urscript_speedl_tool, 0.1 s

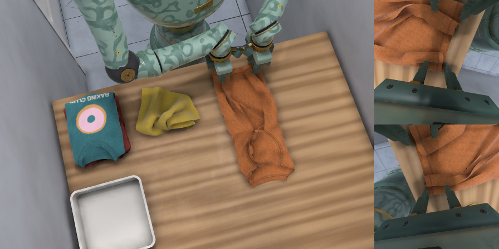R 97 1253 501, 7 99 -10, 25 -12 -96, 41. L 207 1255 533, -2 99 -13, -26 11 96, 40. Base. Camera 1302, -1 97 25, 100 1 0

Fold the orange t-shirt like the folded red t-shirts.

speedl(in_tool([0.000, -0.006, 0.022, 0.00, 0.00, 0.00]), a=5) # right
rq_move(161) # right
speedl(in_tool([-0.009, 0.000, 0.020, 0.00, 0.00, 0.00]), a=5) # left
rq_move(162) # left
set_base([0.000, 0.000, 0.00])
